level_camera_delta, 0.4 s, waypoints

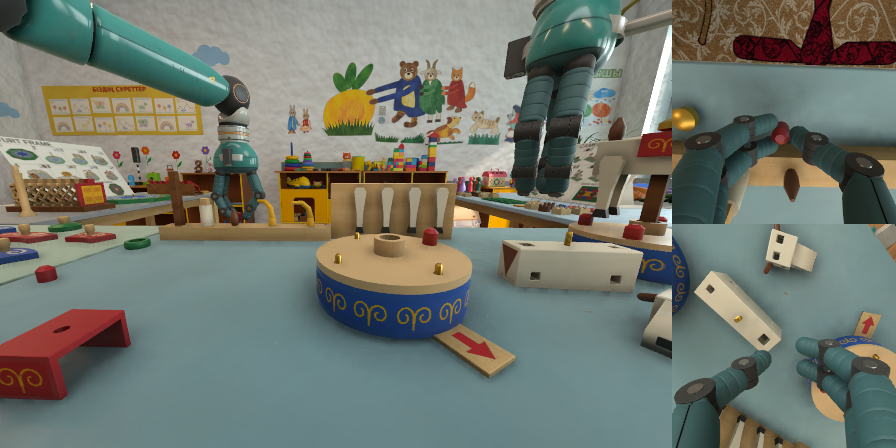R 207 5 241, -1 100 0, -73 -1 -69, 22, tips 0 -20 145, 12 18 146, -12 19 147. L -208 86 513, 0 100 0, 100 0 -4, 9, tips 0 13 144, 12 -14 146, -12 -12 146. Base. Head 6 12. Camera 127, 0 21 98, 100 0 0

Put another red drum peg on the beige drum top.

R500500500500500500501t500501500i500500500m500500500 L530420471500532501498t500498500i500502501m500501500 B500500500
